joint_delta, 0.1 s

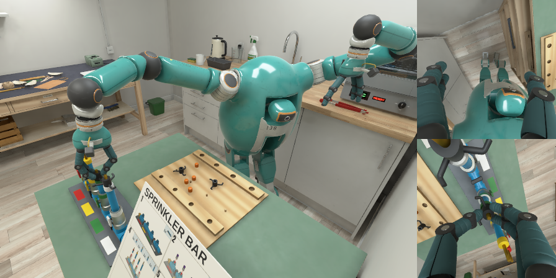R joints 58 114 -60 63 109 -86 58, 300 -743 208, 0 -11 -99, 3 -99 11, 10, tips 0 -14 145, 12 13 146, -12 14 146. L joints 122 61 -63 114 -55 101 -3, 325 97 330, 0 0 -100, 0 -100 0, 126, tips 0 75 145, 12 -74 147, -12 -74 147. Torso joints 468. Base. Camera 868 -623 635, -79 30 -53, 35 94 2

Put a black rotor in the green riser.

R499500498502501503501490t500500500i500499499m500499499 B500500500
